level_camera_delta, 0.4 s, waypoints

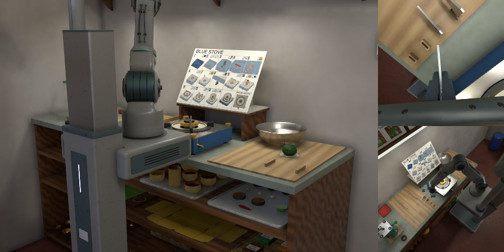R -209 384 1880, 1 100 -3, 98 -1 18, 4. Base. Camera 508, 0 23 97, 100 0 0

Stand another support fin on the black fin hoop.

R550481456501581499496 B500500500
